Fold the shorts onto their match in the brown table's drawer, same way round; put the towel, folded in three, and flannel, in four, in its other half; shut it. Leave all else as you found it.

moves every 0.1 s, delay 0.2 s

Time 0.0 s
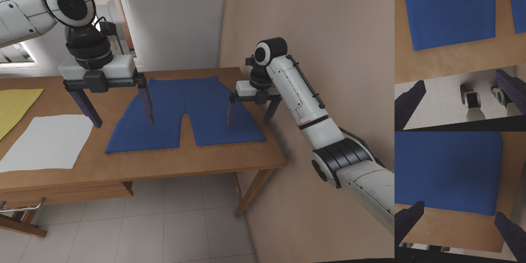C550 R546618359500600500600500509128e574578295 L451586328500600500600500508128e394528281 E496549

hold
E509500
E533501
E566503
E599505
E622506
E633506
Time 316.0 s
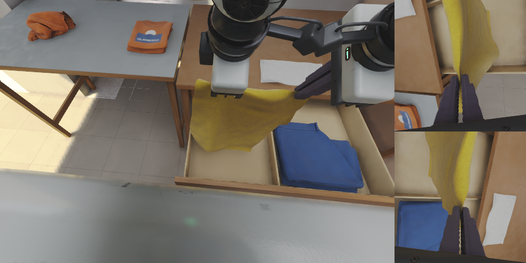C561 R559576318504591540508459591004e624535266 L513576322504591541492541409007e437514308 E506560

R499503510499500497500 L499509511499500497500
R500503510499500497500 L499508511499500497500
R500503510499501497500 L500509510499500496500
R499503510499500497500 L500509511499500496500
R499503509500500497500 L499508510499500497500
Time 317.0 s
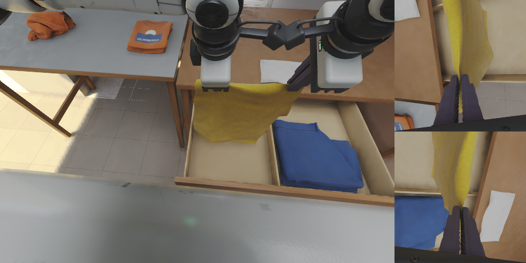C561 R559579326512592538505461592004e618536274 L513584331513592538496539408007e429522309 E506560

hold
hold
hold
hold
hold
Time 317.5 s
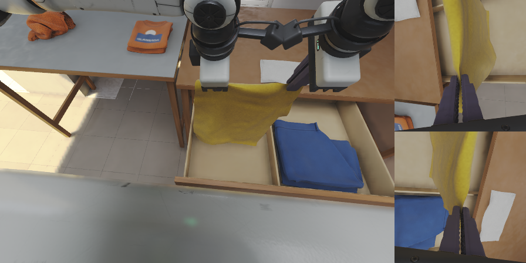C561 R559579327513592538505461592004e618535274 L513584331513592538496539408007e429522309 E506560

hold
hold
hold
hold
hold
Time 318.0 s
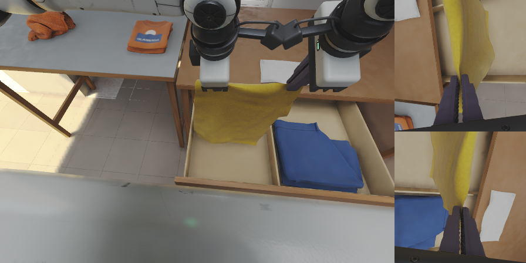C561 R559579327513592538505461592004e618535274 L513584331513592538496539408007e429522309 E506560

hold
hold
hold
hold
hold
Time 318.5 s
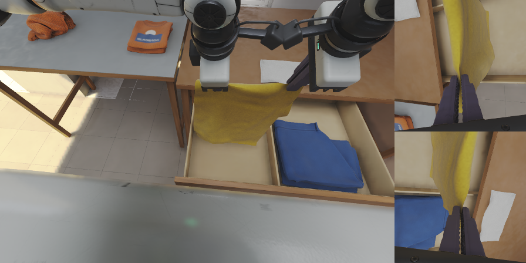C561 R559579327513592538505461592004e618535274 L513584331513592538496539408007e429522309 E506560

hold
hold
hold
hold
R500502504 L500502503
R501505508 L501505508499500500500
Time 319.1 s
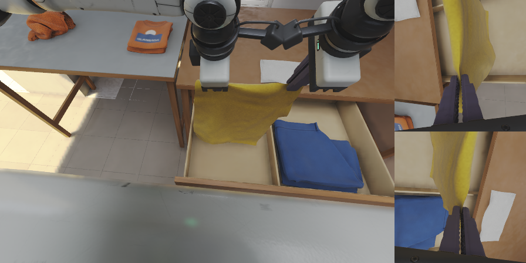C561 R559579327513592538505461592004e618535274 L513584331513592538496539408007e429522309 E506560

R502509513499500500500 L502508513
R502511517499500500500 L503510517499500500500e504504501
R502512519498500500500 L503512519499501500500e504504501
R502514520 L502514520498501500500
R503515520499500500500 L502515520
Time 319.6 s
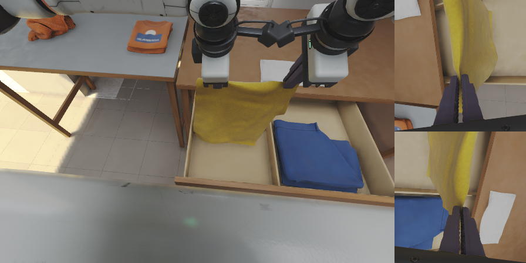C561 R559584334513592536505463593004e616538276 L514589338513592536495537407007e430524310 E506560

R503515520499500500500 L502515519499500500500
R502514519499500500500 L503515519499500500500
R502515518499500500500 L502515519499500500500
R502516518499500500500 L502515518499500500500
R502516519499500500500 L502516518499500500500
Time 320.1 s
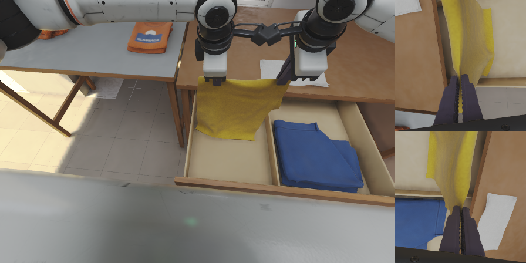C561 R561592345513593533505466594004e612541279 L515597349513594533495534406007e433530310 E506560

R502517518499500500500 L502517518499500500500
R502517517498500500500 L502517518499501500500
R502517518 L502517518499501500500
R501518517499500501500e492503506 L502518517499500500500
R501519516499500501500 L502518516499500500500
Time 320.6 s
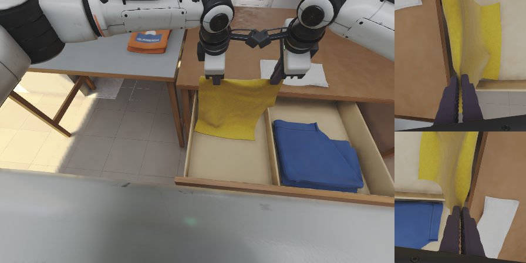C561 R562601355513594530505469595004e607544283 L516606359513595530494531405007e438536311 E506560

R502518516499500500500 L502519516499500500500
R502519515499500500500 L501519515499500500500
R501519514499500500500 L501519514499500500500
R501517512499500500500 L501517512499500500500
R501514509499501500500 L501514509
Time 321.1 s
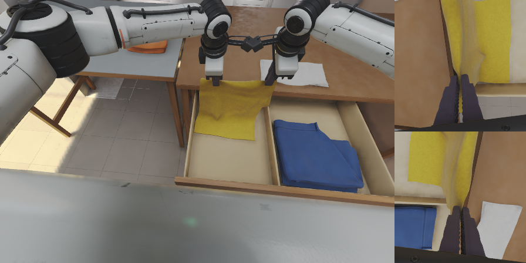C561 R562612363513595528506471596004e602547286 L517617367512595527493528404007e445542310 E506560

R500510506 L501510506
R500506503499500500500 L501506503500500500500
hold
L500500501
R500500500
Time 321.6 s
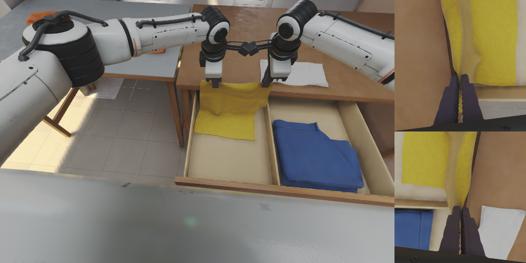C561 R563617366513596526506473596004e598549288 L518622370512596526493527404007e449545309 E506560

L500500500
hold
hold
hold
hold
hold
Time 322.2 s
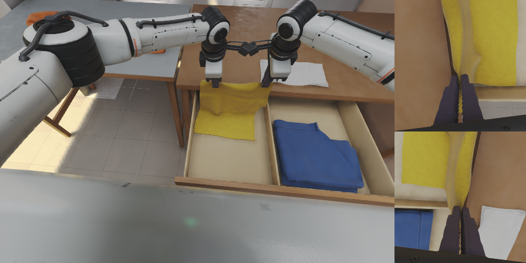C561 R563617366513596527506473596004e598549288 L518622370512596527493528404007e449545309 E506560

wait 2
R500503499 L500503499e500498500
R500507498 L499507499
R500513497500501500500 L499512498
R499517496 L499517497500501500500
R499519494501501500500 L499519496501501500500
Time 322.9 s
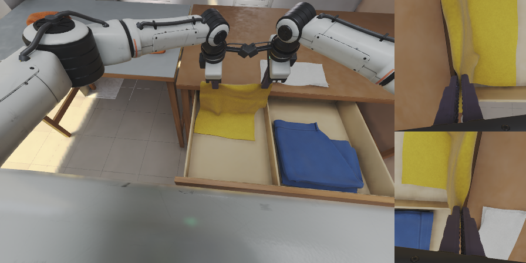C561 R563619366513596527507472596004e599551287 L517624370513596527493528404007e449546309 E506560

R499519493502501500500 L499519496502501500500
R499520493502501500500 L498519495502501500500
R499519493502501500500 L498519494502501500500
R499519492502501501500 L499518493503501500500
R498518491503501501500 L499518493503501500500
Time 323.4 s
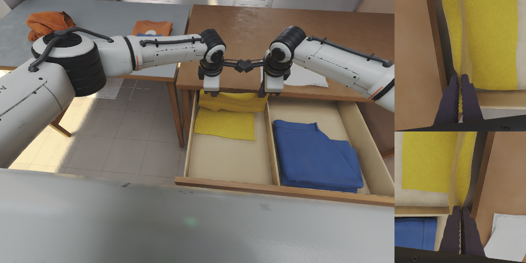C561 R562629362513595529508470595004e600556285 L517634368513595529492530405007e447551308 E506560

R498518490503501500500 L499517493502501500500e497505499
R498518490502501500500 L499517492502501500500
R498517490502501500500 L498516492503501500500
R499517489503501500500 L498516491503502500500
R498516489504502501500e506505493 L499514491503502500500
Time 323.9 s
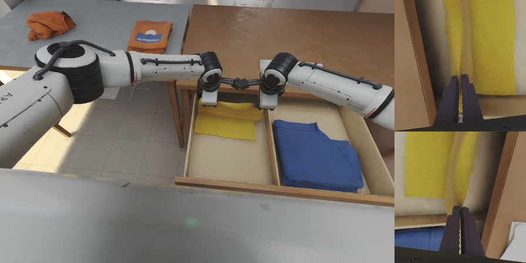C561 R561639357513593534510465593004e603562281 L516644364513593533490535407007e445555308 E506560

R498516488503502501500e505506493 L499514490503501500500
R498515488503501500500e504508492 L498514490504501500500
R498515486503501500500 L498514490504501500500
R498514486504502501500 L498513488503502501500
R498514486504502501500 L498512488503502501500
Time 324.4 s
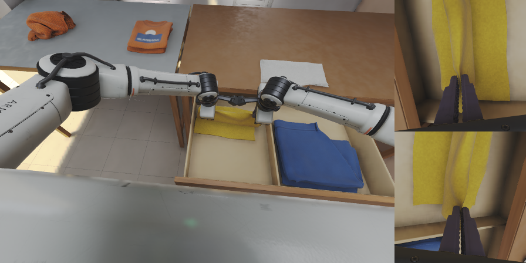C561 R560648351514591539512460591004e605566276 L515652358514591539487541410007e442559306 E506560

R498512487503501500500 L498510490503501500500
R498509489502501500500 L499509491
R499506493 L499506494501501500500
R500504496501501500500 L499503496
R500502498
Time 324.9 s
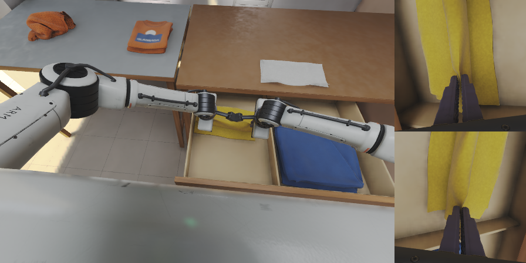C561 R559654344514589543515455588004e607570273 L515657353515589543485545412007e440562305 E506560

R500501499
hold
hold
R500502499501500500500 L500502499501500500500
R499505497502500501500 L500504498502500501500
R499508495502500501500 L500506496503500501500
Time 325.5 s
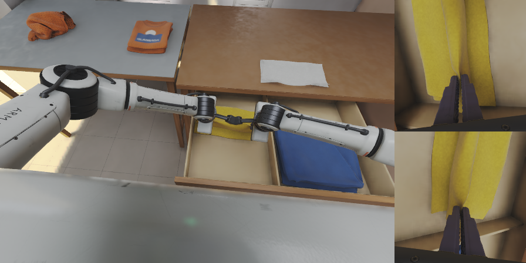C561 R559655343514589544515454588004e607570272 L514658352515589543485545412007e440563305 E506560

R499510493503501501500 L499507495503500501500
R499511492503501501500 L499509494503501502500
R499512492503501502500 L499509494503501502500
R498511492504500502500 L499509493503500502500
R498512492504500501500 L499509492503500501500
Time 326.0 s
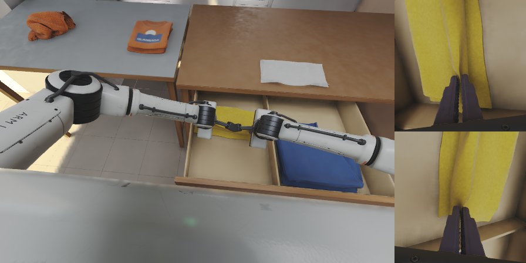C561 R559660340513587547517451585004e608574269 L514662350513587548483549415007e442566304 E506560

R499510493 L499508493503500501500
R499508494502500501500 L498507494502500501500
R499506495 L498505495e502501500
R500505497 L498504498501500500500
L499502500
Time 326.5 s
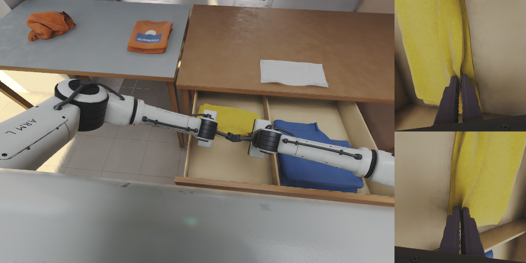C561 R558665336511585552518447583004e608577265 L514666346511585552482553417007e442569302 E506560

R500502499
hold
hold
R501500498499501500516 L499499500499500501513
R501498497 L499496499498500501500
R501497495497501500500 L499495497497500501500
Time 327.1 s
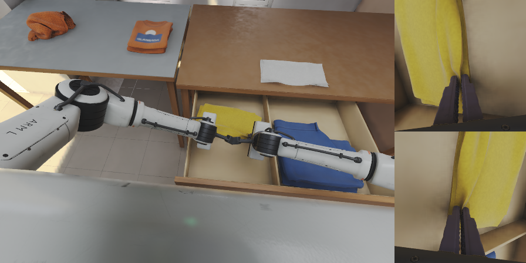C560 R558666336511585552518447583004e608577265 L513666346512584552482554418007e442569303 E506560

R500496493496500501516 L499495494496500501515
R499493492496500501500 L500494491496500501500
R499492490496500501500e505491502 L500492490496500501500
R498488489495500501500 L500488489495500501500
R500481490495499501505 L498481488495500501506
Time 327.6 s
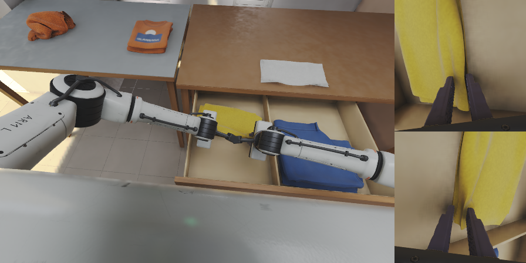C561 R558663332511588547519452585023e610574265 L513663342510588547481548414022e441566304 E506560

R502469497495495501500 L494469485496499501500
R504459504495490501503 L489458483497497501500e484475509
R506459508495488500500 L485459484498497501500e482473508
R508464510495488500503 L484465487498497501500
R510471510494488497500 L484472490
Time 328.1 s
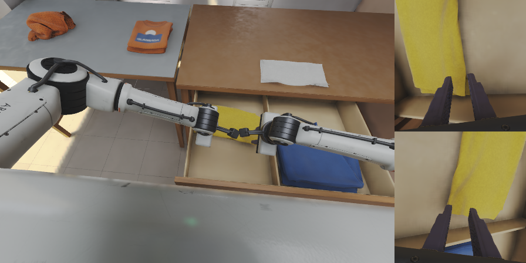C561 R559647330505592540511460591031e617563265 L509647335508591541482542411028e434555308 E506560

R511475510494487495503 L484476492499498500503
R511477510494487494500 L483479494
R512479510494488494500 L484482495
R507488506496492496500 L490490497500499501500
R502496502
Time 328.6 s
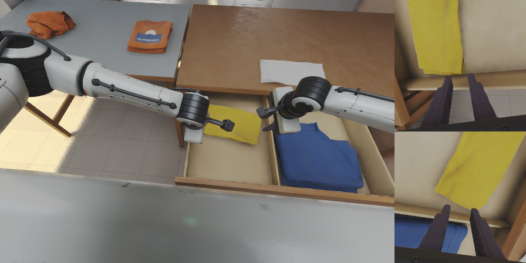C561 R564633336503595531486470594037e619553269 L500633330507591540485541410031e424548308 E506560

hold
L500500500
hold
R500501500
hold
hold
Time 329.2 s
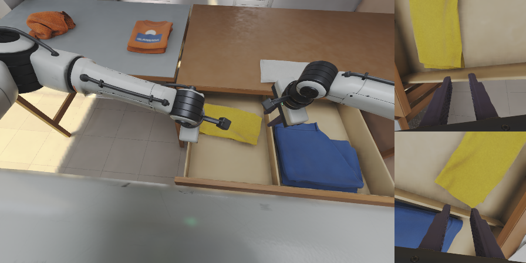C561 R565630337504596529481473594037e619552269 L499631329506591540485540410031e423547308 E506560

hold
R503497502499498499500 L497498499
R506493504498495498504 L494495498
R509488507496492496500 L490490498500499500500
R512485510495489495507 L487488497
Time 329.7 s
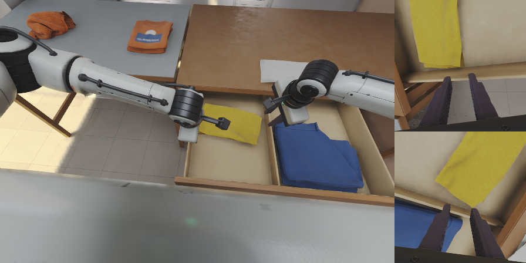C561 R567629338505596527477474594037e619552270 L497630329506591540485541410031e422547308 E506560

R513484512495488494500 L484487497500498499500
R514484512494487494503 L484486496
R515485512494487494500 L484486496499499500500
R516486512494487493503 L484487497499499500500
R516488512494487493500 L485488498500498500500
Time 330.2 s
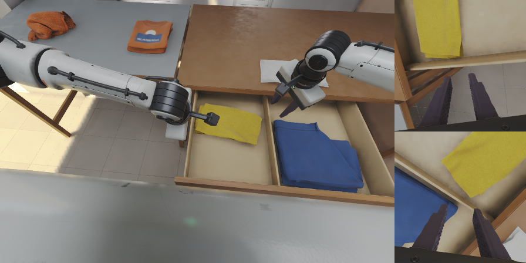C561 R574621344510598519454488588047e616546274 L489623327505592540488540409031e413542306 E506560

R516490513495487494500 L485489498
R515492513497486495500 L485489498
R515493514499485497503 L485489498500499500500e485488494
R515495514500485498500e501493500 L485489498e486488494
R516495514501485499500 L485490498e485494492
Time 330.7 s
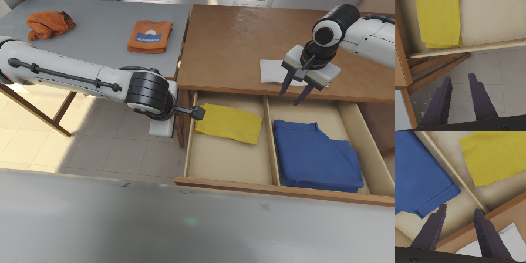C561 R582616351515598515432500573053e613542278 L481616326505591540490541409031e405537302 E506560

R515494514501485499500 L485491498e484496491
R514495514501484499503 L485491499e485494491
R515496515502484500500 L486491499
R516497514502485500500 L486491499
R516496514501485499500 L486491499
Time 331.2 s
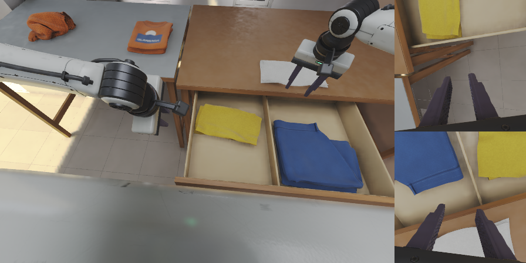C561 R590614359511597520414500550056e614540277 L473612325505591540491541409031e396534297 E506560

R514497514501484499503 L486492499
R514497515501484500500 L486493499
R515498513501485499500 L487493500
R513499511501487499500 L489494500
R511500509501489500500 L491496500
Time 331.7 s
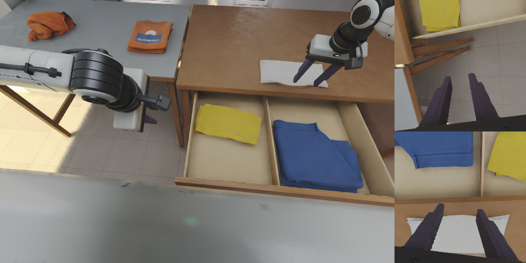C561 R599612366506597524403500524059e614541277 L465607324505591540491540409031e388532291 E506560

R507500507501492500500 L494497500
R505500504501495499500 L496498500
R502500502
hold
hold
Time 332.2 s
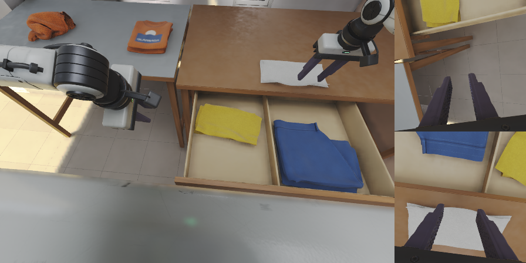C561 R602612369503597526401500510059e613541278 L462606324505591540491540409031e385532289 E506560

hold
B504500500
B516500500
B532500500
B545500500
B551500500
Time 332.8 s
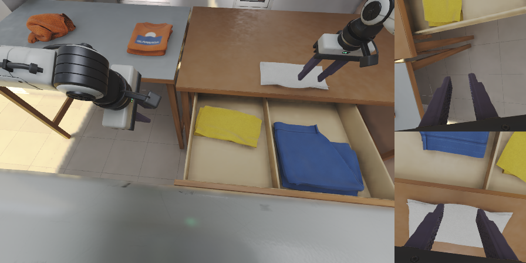C560 R602611370503596526401501511059e613541279 L462606325505591541491541409031e386532289 E506560

B549500501
B539500501
B523500500
hold
L500498498
